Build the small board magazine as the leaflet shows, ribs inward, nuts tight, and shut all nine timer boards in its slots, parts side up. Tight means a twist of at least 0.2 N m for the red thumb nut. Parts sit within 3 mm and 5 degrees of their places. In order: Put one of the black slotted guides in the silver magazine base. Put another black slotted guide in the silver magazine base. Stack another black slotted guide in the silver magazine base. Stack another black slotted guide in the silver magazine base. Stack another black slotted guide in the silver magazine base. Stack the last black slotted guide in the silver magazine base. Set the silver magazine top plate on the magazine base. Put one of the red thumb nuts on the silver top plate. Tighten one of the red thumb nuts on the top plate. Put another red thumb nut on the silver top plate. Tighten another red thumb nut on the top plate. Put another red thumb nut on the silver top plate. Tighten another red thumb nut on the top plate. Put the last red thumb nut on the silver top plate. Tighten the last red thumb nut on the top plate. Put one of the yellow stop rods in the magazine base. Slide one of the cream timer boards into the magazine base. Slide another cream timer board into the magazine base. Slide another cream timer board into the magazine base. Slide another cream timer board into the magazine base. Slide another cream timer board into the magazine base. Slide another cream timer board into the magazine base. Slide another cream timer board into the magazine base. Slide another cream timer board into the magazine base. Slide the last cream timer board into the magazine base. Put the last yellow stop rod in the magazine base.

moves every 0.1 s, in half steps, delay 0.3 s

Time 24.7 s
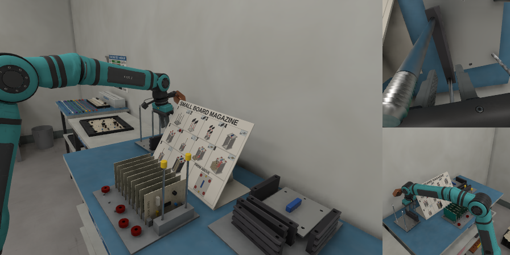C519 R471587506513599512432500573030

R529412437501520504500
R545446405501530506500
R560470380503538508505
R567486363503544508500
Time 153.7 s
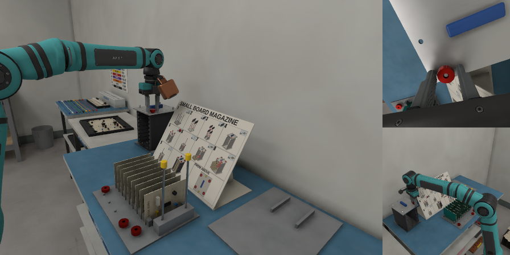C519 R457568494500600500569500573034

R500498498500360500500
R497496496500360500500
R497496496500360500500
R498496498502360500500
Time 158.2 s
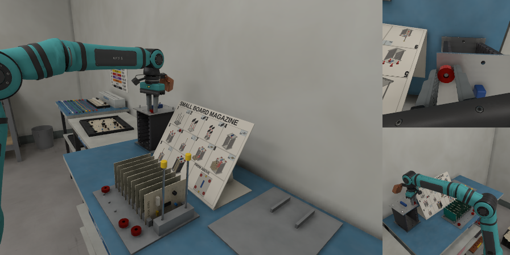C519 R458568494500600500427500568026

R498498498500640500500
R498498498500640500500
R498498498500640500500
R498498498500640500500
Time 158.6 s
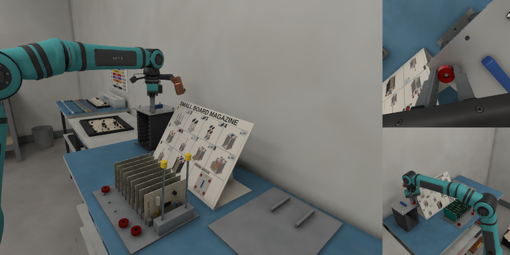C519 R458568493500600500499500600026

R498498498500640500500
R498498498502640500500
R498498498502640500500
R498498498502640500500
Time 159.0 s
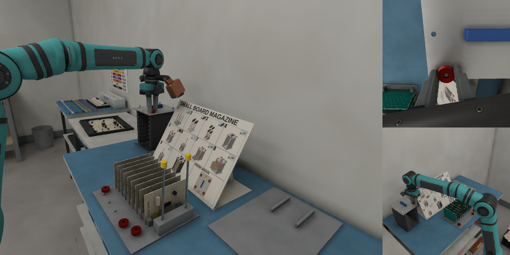C519 R458568493500600500572500569026

R498498498500640500500
R498498500500620502500
R498498500500578502500
R498498500500538500515
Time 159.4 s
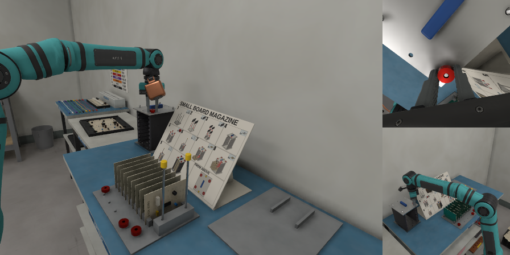C519 R457568493501600500600499496026

R498498498500512500508
hold
R500496498
hold
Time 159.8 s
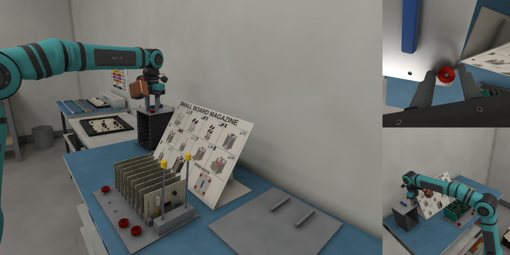C519 R457568494501600500593499462034

hold
hold
hold
R500498498500456500500
R500498498500410500500
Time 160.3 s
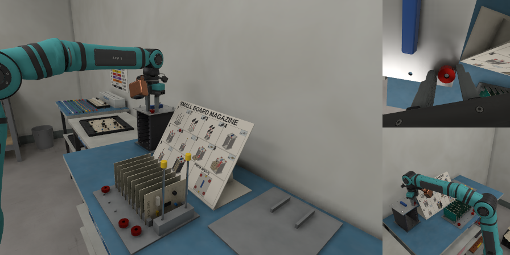C519 R457568494501600500593499462034

R500498498500376500500
R498498498500364500500
R498498498500360500500
R498498498500360500500
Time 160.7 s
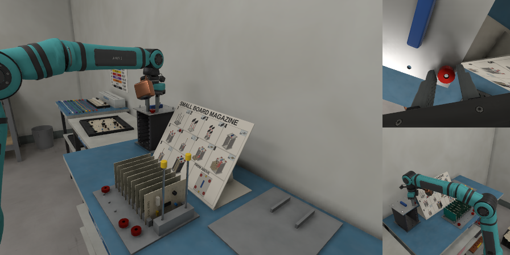C519 R458568494501600500600499500034

R500498498500360498500
R499496496500360498500
R497496496500360498500
R498496498500360500500
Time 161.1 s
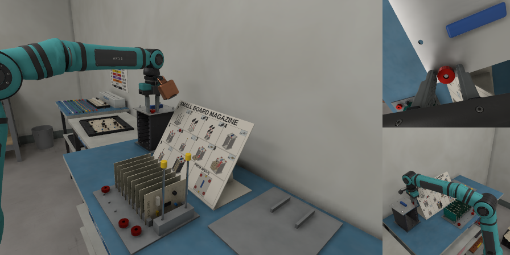C519 R458568494500600500569500573034

R498498498500360500500
R500498498500360500500
R500498498500360500500
R500498498502360500500
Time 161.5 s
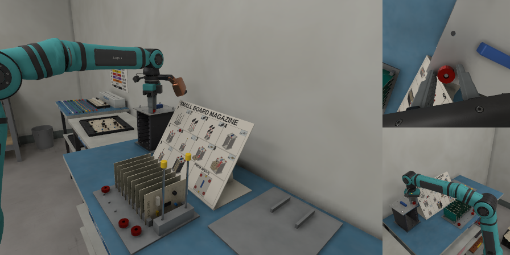C519 R457568494500600500495500600034

R500498498500360500500
R500498498500360500500
R500496498500360500500
R500498498500360500500
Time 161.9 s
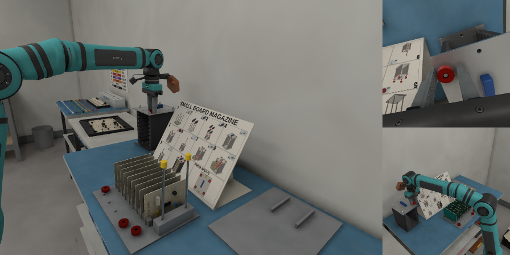C519 R457568494501600500424501565034

R500496498500360500500
R498498498500360500500
R498498498500360500500
R500498498498360500500
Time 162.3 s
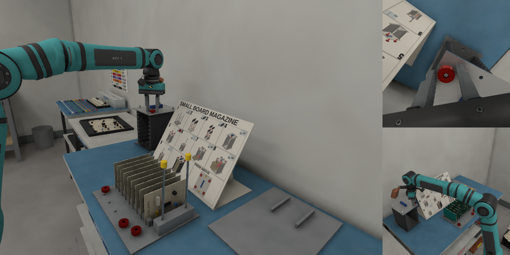C519 R457568493501600500401501490034

R500498498498360500500
R500498498498360500500
R500498498498360500500
R500496498498360500500
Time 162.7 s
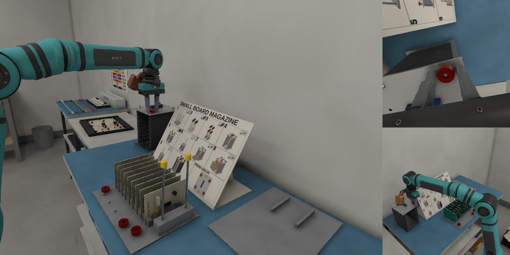C519 R457568493501600500439501421034

R500496498498360500500
R498498498498360500500
R498498498500380500500
R498498498500422500500
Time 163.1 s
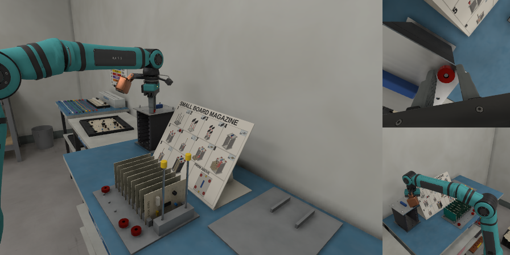C519 R458568493501600500515500401034

R500496498500464500479
hold
R500498498
hold
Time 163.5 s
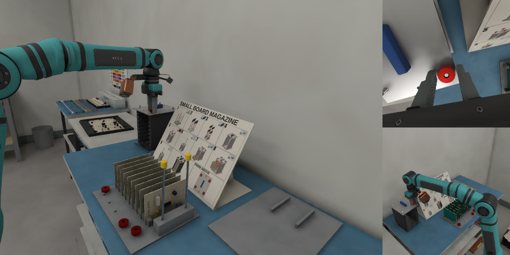C519 R457568493500600501564500423026

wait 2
R500498498500544500500
R500498498500588500500
R500498498500624500500
R498498498500634500500
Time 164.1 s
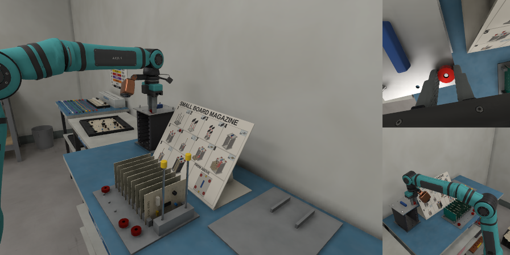C519 R457568493500600500560500420025

R498498498500638500500
R498498498502638500500
R500498498502638500500
R500498498502638500500
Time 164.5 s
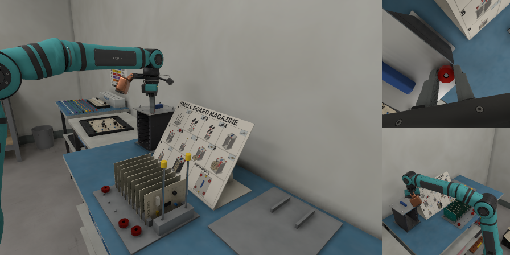C519 R457568493501600500491500400025

R500498498502638500500
R500498498502640500500
R500498498502640500500
R498498498502640500500
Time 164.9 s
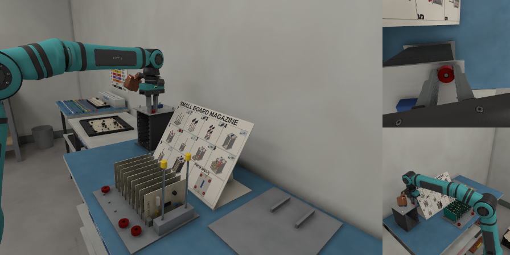C519 R457568493500600499422500437025

R498498498502638500500
R498498498502638500500
R498498498502638500500
R498498498500638500500
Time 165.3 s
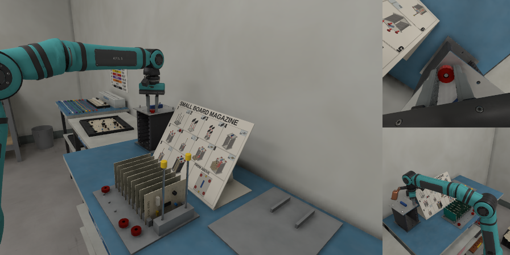C519 R457568494500600500401500513025

R498498498500638500500
R500498498500638500500
R500498498500640500500
R498498498500640500500
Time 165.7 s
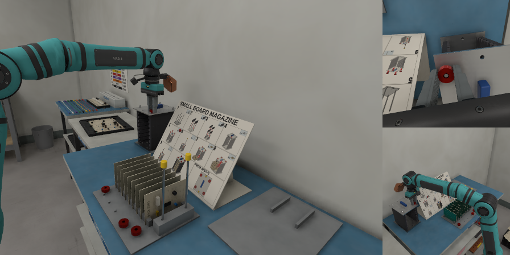C519 R457568493500600500440500580024

R498498498500640500500
R498498498500640500500
R498498498500642500500
R500498498500642500500
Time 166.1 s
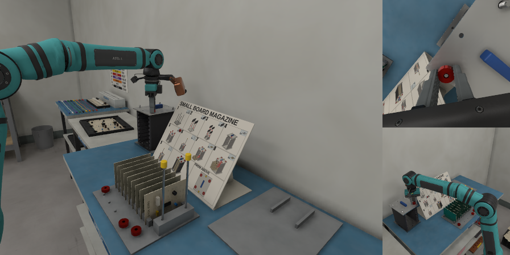C519 R457568493500600500515500599024

R500498498500626500500
R500498498500606500500
R500498498500590502500
R498498498500580502500
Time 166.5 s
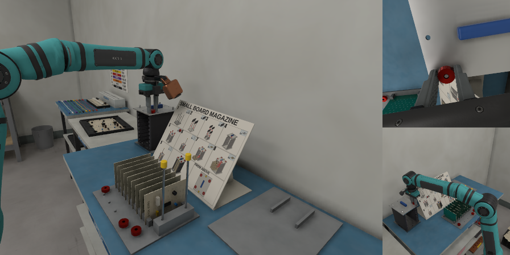C519 R457568494501600501581499559026

R500498498500560502500
hold
hold
hold
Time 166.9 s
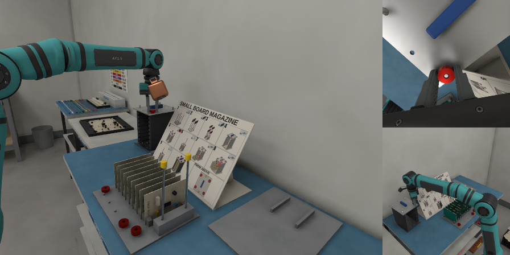C519 R457568494501600501599499516026

hold
R498498498500502500500
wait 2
R498498498500524500500
R500498498500544500500
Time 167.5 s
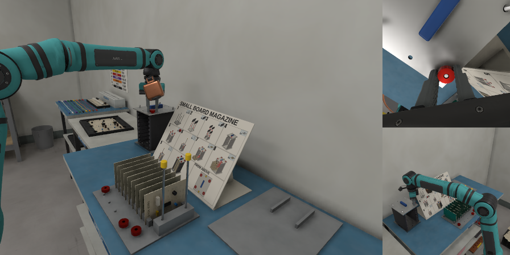C519 R457568494500600500599500511026

R500498498500542500500
R498498498500526500500
hold
hold
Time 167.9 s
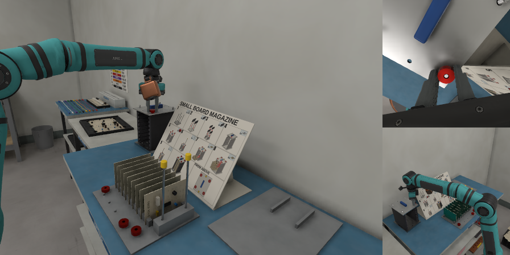C519 R458568494500600500600500493025

hold
hold
R498498498500524500500
R498498498500542500500
R498498498500540500500
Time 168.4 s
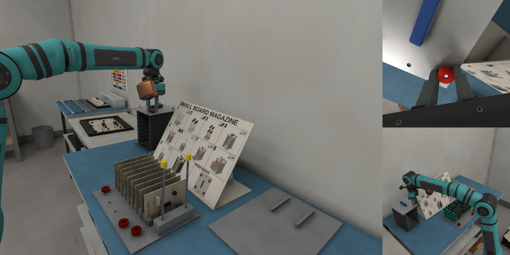C519 R458568494500600500599500489025

R498498498500524500500
hold
hold
hold
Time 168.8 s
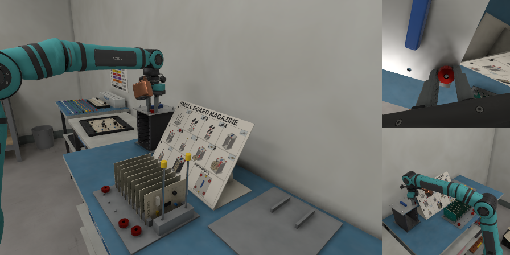C519 R458568494501600500596499472024

hold
R497498496500504500515
R497498496500502500511
hold
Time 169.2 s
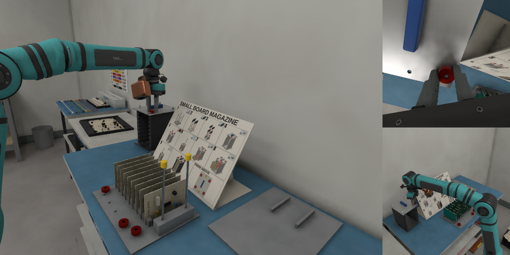C519 R458568494501600500595499470024

hold
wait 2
R500484498
R500470498
R497458496500498500500
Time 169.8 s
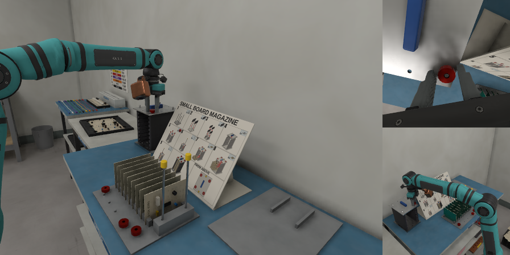C519 R457568493501600500595499469035

R495458491502492500500
R490476475502478500500
R483498454504458499500
R473522427506434497500
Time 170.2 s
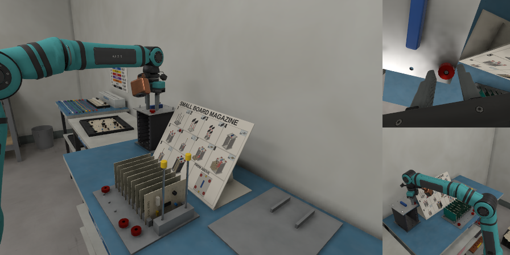C519 R457564493501600500595499470035

R464536406507412495500
R458544389507396491500
R455548383507388489500
R454552379506384487500
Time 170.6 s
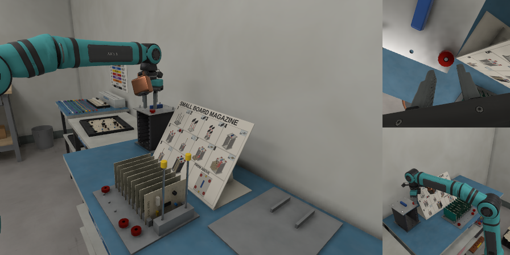C519 R455565485501600503600499496035

R454552377504384487500
R454552377504384485500
R454552377504384483500
R454552377503384481500
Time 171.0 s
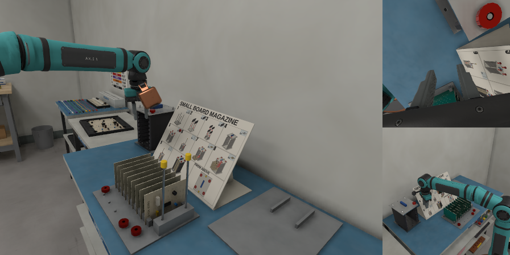C519 R447573466503600508582493556035

R454552377503384479500
R452552380503384477500
R454552379503384477500
R457552381503386475500
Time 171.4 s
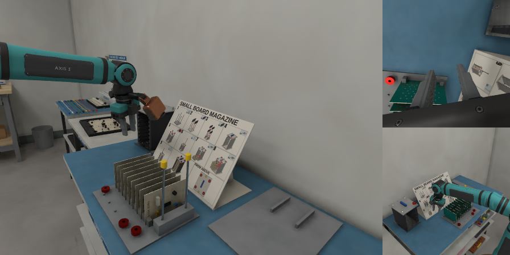C519 R440582446505599513529486595035

R459552385503390475500
R470556391500394474500
R484562399500398474500
R499566411498406474500
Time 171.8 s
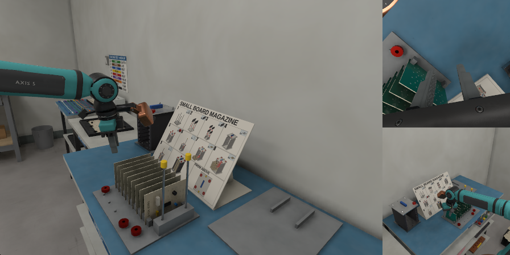C519 R433591427507598519462485591035

R509566422499414476500
R510558442499434482500
R509546464498458488500
R506530483499480494500
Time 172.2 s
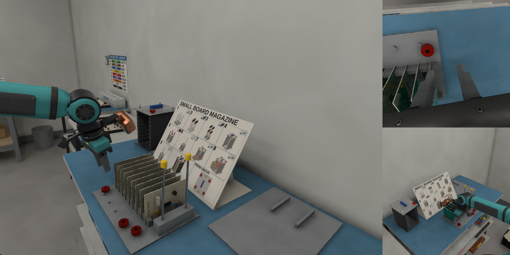C519 R431601410509597524417494555035

hold
R502506498500498498500
hold
hold
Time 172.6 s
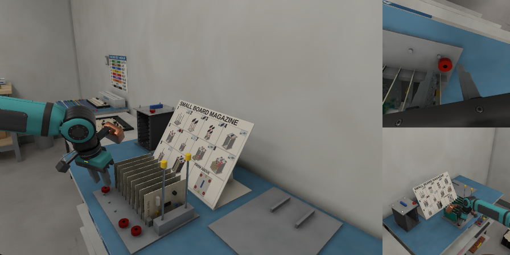C519 R432609405509596526406500534035

hold
R501510504
R503522506
R503532510
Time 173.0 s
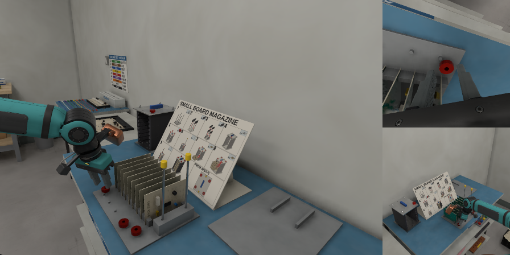C519 R432610405509596526406500533035

R503534510
R503524506
hold
R500504500
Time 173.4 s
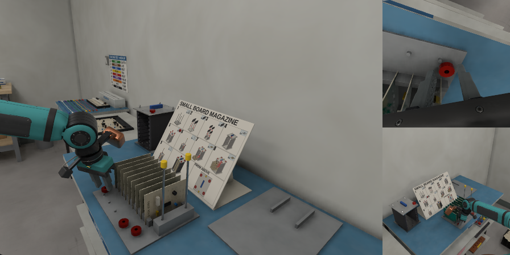C519 R433614406509596526406500533035

hold
hold
hold
hold
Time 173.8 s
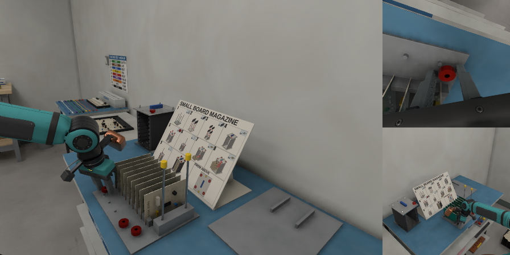C519 R433616406509596526406500533035

R500498498500500500480
hold
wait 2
R498498500
hold
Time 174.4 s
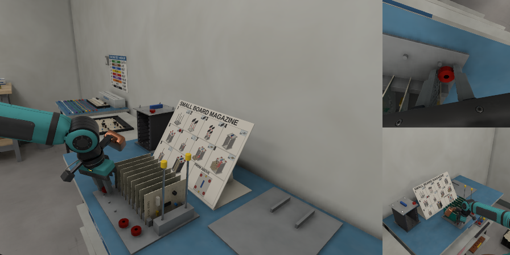C519 R433616406509596526406500533024

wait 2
R497484494
R497468492
R495444493500498500500
R494426499498494500500
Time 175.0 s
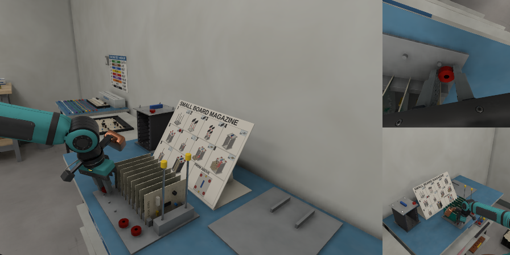C519 R433616406509596526406500533024

R487422522496480499500
R483426549492466497500
R476430584487446496500
R471428611486432498500
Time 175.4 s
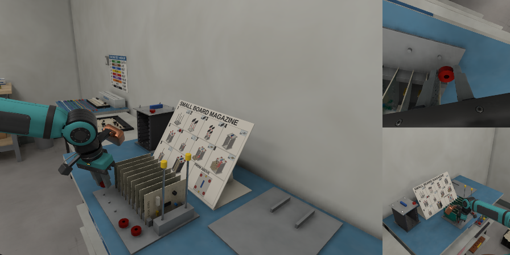C519 R432607406509596526405501531024

R470426630486422498500
R471424637488416500500
R476426641490414501500
R484428644490414501500
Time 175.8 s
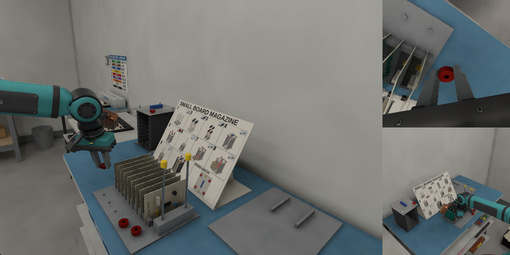C519 R428595420505598520400505501024

R495434646490414503500
R505438649493412505500
R515442649493414507500
R523446650495414509500
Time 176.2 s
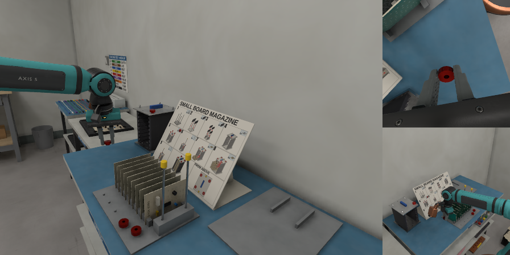C519 R425583443497599513411503454024

R527448650497414510500
R529448649500414512500
R529448649502416512500
R529448647502416514500
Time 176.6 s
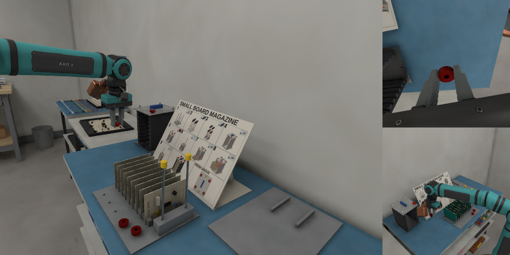C519 R428573467489599505444498417024

R529450647502418514500
R530452641504420516500
R525462622504432516500
R520472594506446513500
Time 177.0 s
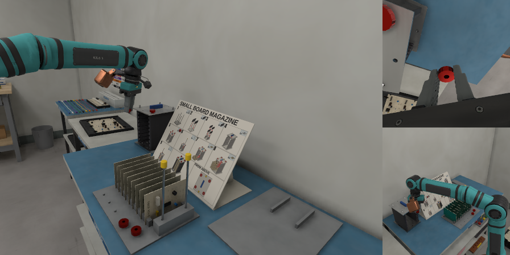C519 R432565492481598498490496401024

R513488561503464510500
R509502533503478506500
R504508516
hold
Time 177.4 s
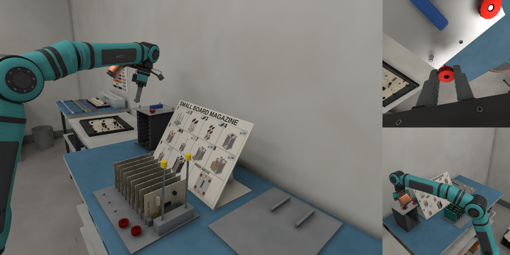C519 R436559512475596492527499404024

hold
hold
hold
hold
